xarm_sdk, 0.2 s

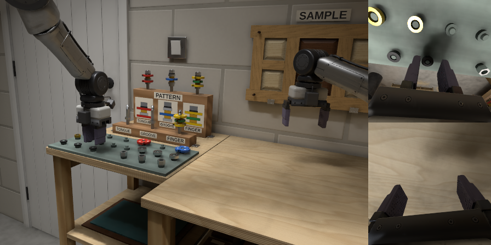R 250 -99 129, 0 0 -100, 0 -100 0, 94. L 237 530 49, 0 0 -100, -40 -92 0, 35. Base. Camera -631 189 325, 97 7 -24, 8 -100 3
right.set_servo_cartesian([250.4, -99.1, 129.0, -180.0, 0.0, 0.0])
right.set_gripper_position(850)
left.set_servo_cartesian([236.6, 530.5, 48.9, -180.0, -0.1, -23.6])
left.set_gripper_position(313)
base.move(0.0, 0.0, 0.0)

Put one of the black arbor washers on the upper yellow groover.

right.set_servo_cartesian([250.4, -99.2, 129.0, -180.0, 0.0, 0.0])
left.set_servo_cartesian([233.2, 535.7, 46.0, -180.0, 0.1, -23.6])
